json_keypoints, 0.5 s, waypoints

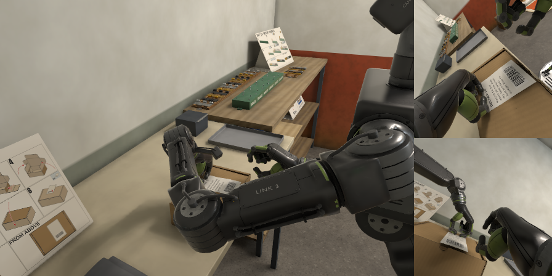R 353 -27 141, 85 18 -49, 50 -6 86, 7, tips 17 31 105, 18 63 108, 7 44 74, -10 41 66, -22 40 59. L 485 28 76, 0 -1 -100, -4 100 -1, 2, tips 17 -34 107, 18 -60 108, 6 -43 74, -10 -40 66, -21 -39 60. Base. Camera 82 745 638, 42 -79 -44, -88 -47 -2
{"right": {"points": [250.7, -48.7, 199.6, 346.4, -25.8, 129.7, 359.9, -27.4, 152.9], "thumb": [17.3, 31.3, 104.9], "index": [17.7, 62.9, 108.0], "middle": [6.5, 43.5, 74.0], "ring": [-10.1, 40.6, 65.5], "little": [-21.5, 40.0, 58.6]}, "left": {"points": [484.4, 29.1, 196.5, 484.3, 39.2, 76.4, 485.1, 16.8, 76.6], "thumb": [16.8, -34.3, 107.0], "index": [18.0, -60.0, 108.4], "middle": [6.1, -43.4, 74.1], "ring": [-10.0, -40.1, 66.0], "little": [-21.3, -39.2, 59.6]}, "base": [0.0, 0.0, 0.000]}

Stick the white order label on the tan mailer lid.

{"right": {"points": [263.6, -128.1, 214.4, 359.4, -105.6, 144.4, 373.0, -107.3, 167.6], "thumb": [17.3, 31.0, 106.7], "index": [18.1, 63.2, 107.9], "middle": [5.7, 43.5, 73.3], "ring": [-10.1, 39.8, 65.9], "little": [-21.6, 39.3, 59.1]}, "left": {"points": [485.0, 28.2, 188.7, 483.4, 41.8, 68.9, 484.3, 16.6, 68.6], "thumb": [16.3, -32.7, 107.9], "index": [17.1, -61.3, 110.3], "middle": [6.0, -43.5, 73.8], "ring": [-10.4, -40.2, 66.2], "little": [-20.5, -39.2, 59.5]}, "base": [0.8, -0.6, 0.000]}
